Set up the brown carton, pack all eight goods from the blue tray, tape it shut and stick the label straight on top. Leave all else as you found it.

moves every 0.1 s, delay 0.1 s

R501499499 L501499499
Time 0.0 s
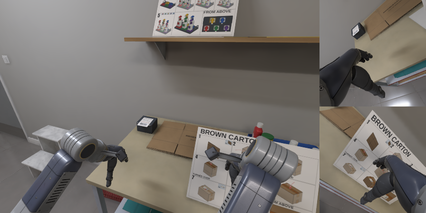C524 R557604335500600500528500596096t515488623i521606624m504606625r487607622l472604602e508602273 L459613354500600500472500404096t515512623i521394624m504394625r487393622l472396602e407613292 E516524

E490503
E466510
R500500498 E433520
E401530
E379537
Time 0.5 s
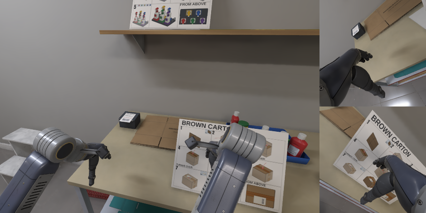C527 R538603343500600500511500599096t515488623i521606624m504606625r487607622l472604602e500601274 L438612346500600500489500401096t515512623i521394624m504394625r487393622l472396602e397611275 E506527

E371539
E380536
E405528
E441518
hold
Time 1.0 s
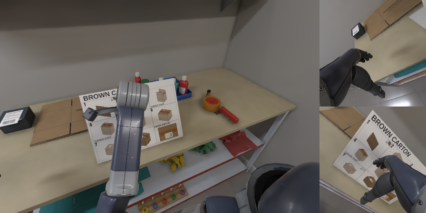C538 R463599346500600500451500587096t515488623i521606624m504606625r487607622l472604602e473597267 L381607290500600500549500413096t515512623i521394624m504394625r487393622l472396602e388607208 E471538

hold
hold
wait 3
R502499500
R502495500e500495501 L502495499e500496500
R501487500e500487501 L502487499e500488500
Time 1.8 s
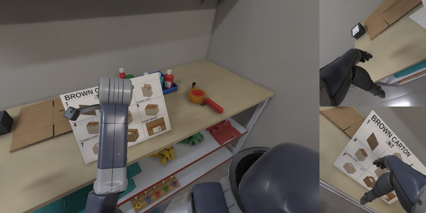C539 R456598343500600500446500584096t515488623i521606624m504606625r487607622l472604602e471596265 L377607282500600500554500416096t515512623i521394624m504394625r487393622l472396602e390607202 E467539

R501480500e500481501 L501479499e499480501
R502476499e499478501 L501475500e498477502
R502476499e499477501 L502476500e498478502
R502480500e500480500 L502480500e501481500
R501488500e502486499 L502488500e503486498
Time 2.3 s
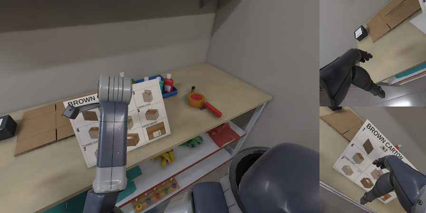C539 R456597343500600500446500584096t515488623i521606624m504606625r487607622l472604602e470596266 L377606282500600500555500416096t515512623i521394624m504394625r487393622l472396602e389606202 E467539

Le502495499
L501499499
hold
hold
hold
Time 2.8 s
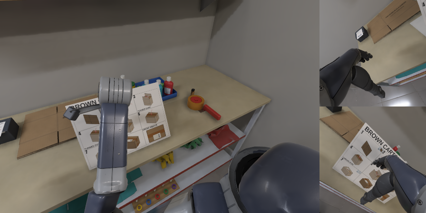C539 R456598344500600500446500584096t515488623i521606624m504606625r487607622l472604602e471596266 L377607282500600500554500416096t515512623i521394624m504394625r487393622l472396602e390607202 E467539

hold
R500496501501500502500
R496490503502500504500e500499505
R492484505503500506500e500499509
R489478506504500508500e499499511
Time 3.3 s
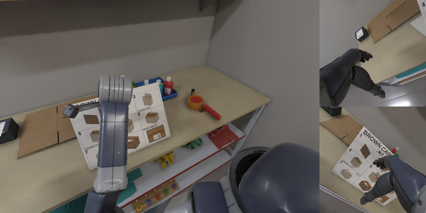C539 R454596345497600502446497584096t515488623i521606624m504606625r487607622l472604602e471596266 L377607282500600500554500416096t515512623i521394624m504394625r487393622l472396602e390607202 E467539

R486470508506500510500e499498514
R483463508507500512500e499497517
R481458506507499514500e500497520
R479453504508498515500e501497523
R478449502509497516500e502496526
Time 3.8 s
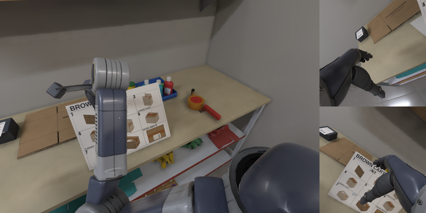C539 R443577349475596514448475582096t515488623i521606624m504606625r487607622l472604602e470595275 L377607282500600500554500416096t515512623i521394624m504394625r487393622l472396602e390607201 E467539

R477446498508495516500e502494528
R477445492508494516500e504494530
R477446487508493516500e507495532
R478449482507491515500e510494535
R478454477505489513500e512492537
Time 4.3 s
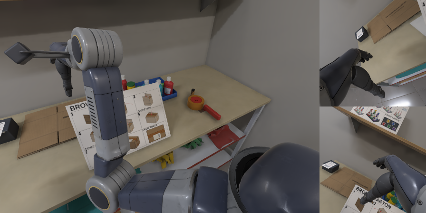C539 R428547346447582523451448570096t515488623i521606624m504606625r487607622l472604602e472592290 L377607282500600500554500416096t515512623i521394624m504394625r487393622l472396602e390607201 E467539

R478461474503488510500e515490539
R479471471501488508500e518490539
R480481470499487505500e522489540
R482492472496487502500e525487539
R485504475493489499500e528486537
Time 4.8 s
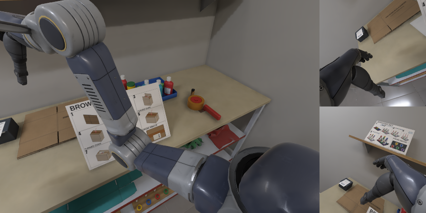C539 R415530330433573512444439557096t515488623i521606624m504606625r487607622l472604602e481585311 L377607282500600500554500416096t515512623i521394624m504394625r487393622l472396602e390607201 E467539

R487516479490491496500e531486535
R491526485487493492500e532486532
R496533492484496490500e534486529
R500538498483499489500e535485526
R504541504482502488500e534486522
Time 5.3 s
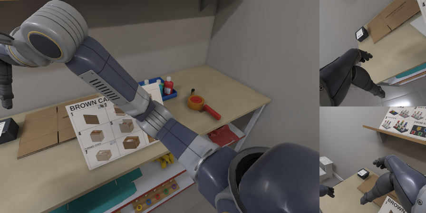C539 R409544321443581487431461561096t515488623i521606624m504606625r487607622l472604602e497577330 L377607282500600500554500416096t515512623i521394624m504394625r487393622l472396602e390607201 E467539

R509542508481504488500e532486518
R512540511481507488500e531487515
R514537513482508488500e529488512
R516534514483509489500e528488510
R516530514485510491500e525488508
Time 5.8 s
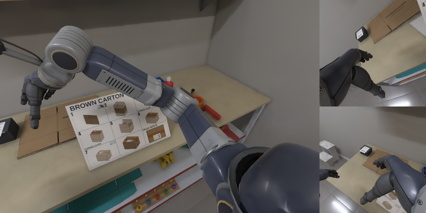C539 R415566326459584463435501576096t515488623i521606624m504606625r487607622l472604602e515570339 L377607282500600500554500416096t515512623i521394624m504394625r487393622l472396602e390607201 E467539

R515525513487509492500e519492505
R513520511489508494500e514495503
R511516508492507495500e513493503
R509511506494505496500e510495502
R506505503e505497501
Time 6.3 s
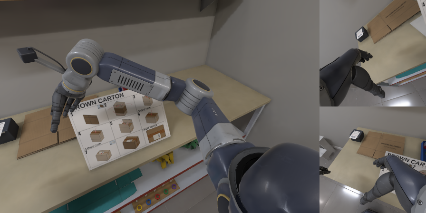C539 R421578331463579452449526582096t515488623i521606624m504606625r487607622l472604602e525564342 L377607282500600500554500416096t515512623i521394624m504394625r487393622l472396602e390606201 E467539

R503501501499501499500e501500500
hold
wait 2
R501499499
hold
R502499499
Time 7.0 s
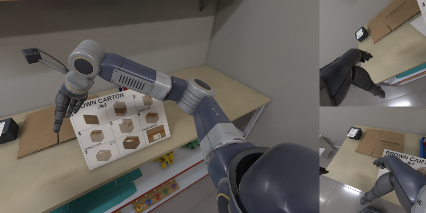C539 R422579332463579451451528582096t515488623i521606624m504606625r487607622l472604602e526564342 L377607282500600500554500416096t515512623i521394624m504394625r487393622l472396602e390607201 E467539

R502498498
R502498499
hold
hold
R502500499500500501500t500508501i500492501m500492500r500492500l500494503 L483490495504497501500t500492501i500508501m500508500r500508500l500506503
Rt500512501i500488501m500488500r500488500l500491505 L464482490507494502500t500489501i500512501m500512500r500512500l500509505
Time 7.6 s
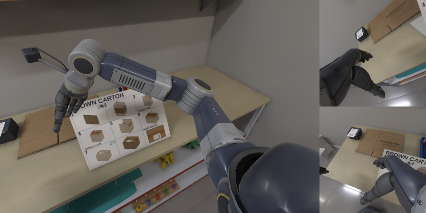C539 R422579332463579451451528582096t515488623i521606624m504606625r487607622l472604602e526564342 L377607282500600500554500416096t515512623i521394624m504394625r487393622l472396602e390607201 E467539

Rt500513501i500487500m500488500r500488500 L453487486508493503500t500487501i500513500m500512500r500512500
Rt500512500i500489500m500488500r500488500l501494503 L448498486509492503500t500488500i500511500m500512500r500512500l501506503e507505486
Rt500512500i500488500m500488500r500488500l501491503 L446502486510492503500t500488500i500512500m500512500r500512500l501509503e509507487
R501500500t500512500i500487500m500488500r500488500l500489502 L447500486511492504500t500488500i500513500m500512500r500512500l500511502e508507491
Rt500501500i500499500m500496500r500494500l500492501 L447500486511491504500t500488500i500512500m500512500r500512500l500513501e507507495
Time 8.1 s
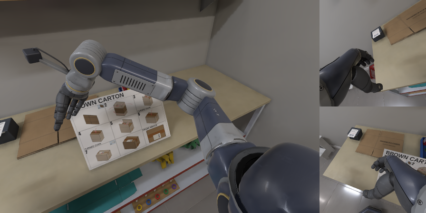C539 R423579332462579451450528582065t515507624i521586625m504587625r488587622l473591608e527565342 L351603276495599515565515425065t515493624i521414625m504413625r488413622l473409608e392608195 E467539

Rt500510500i500496500m500498500r500495500l500493499 L447502486511490504500t500496500i500501500m500501500r500506500l500507499e505505498
Rt500501500i500496500m500497500l500500499 L448502486511491504500t501484498i500507499m500504499r500505500l500505499e503503500
Rt500503500i500495500m500495500r500496500l500497500 L451502486510492504500t500497500i500502500m500504500e500501501
Rt500502500i500499500m500499500 L470501491506494503500t500497500i500503500m500503500
Rt501518497i500492499m500497499 Lt501486497i500509499m500506499
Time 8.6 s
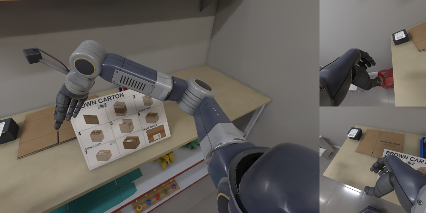C539 R423579332462579451450528582049t515515625i521577625m504580625r488579622l473582609e527565342 L324604270486594531574531440039t516478624i521426625m504422625r488424622l473422609e394610193 E467539

Rt500502500i500499500m500498500 Lt500502500i500499500m500501500
Ri500501500 Li500497500
L502499500
hold
hold
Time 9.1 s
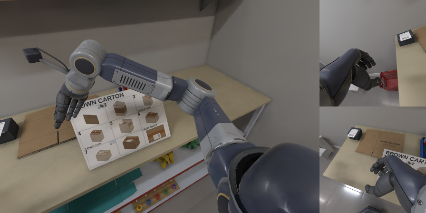C539 R423579332462579451450528582043t515519625i521576625m504577625r488577622l473579609e527565342 L319604268483593534575534444038t515479624i521426625m504426625r488425622l473423609e394610193 E467539

L502498500t500501500
L503498500
hold
hold
hold
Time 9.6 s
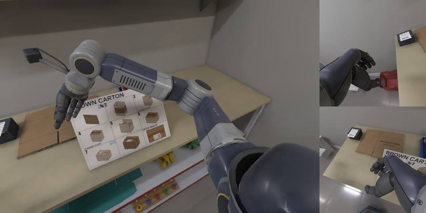C539 R423579332462579451450528582043t515518625i521576625m504577625r488577622l473579609e527565342 L319604269483593534575534444040t515480624i521426625m504426625r488425622l473423609e394610193 E467539

B502498500
B506490498
B513479496
B520469494
B526461493
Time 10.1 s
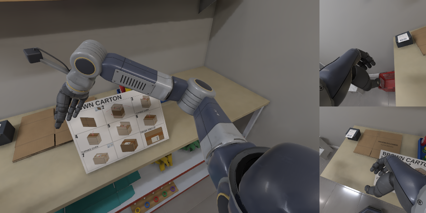C539 R423579333463579451450527582043t515518625i521576625m504577625r488577622l473579609e527565343 L320604270484592534575534444040t515480624i521426625m504426625r488425622l473423609e395610194 E467539

B530454491
B532449491
B533448490
B533448490
B532450491
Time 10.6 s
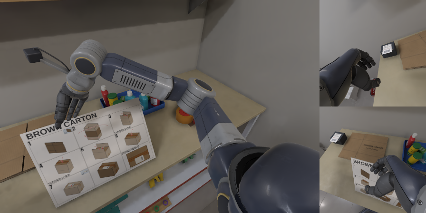C539 R423579332462578451450528582043t515518625i521576625m504577625r488577622l473579609e527565342 L319604269483593534575534443040t515480624i521426625m504426625r488425622l473423609e394610193 E467539

B529455492
B525462493
B519471494
B513481496
B506491498
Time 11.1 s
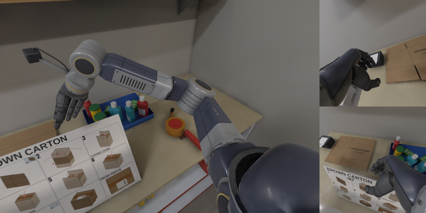C539 R423579331462578450450528582043t515518625i521576625m504577625r488577622l473579609e526565339 L319603268483593533575534443040t515480624i521426625m504426625r488425622l473423609e393610190 E467539

hold
hold
hold
hold
hold
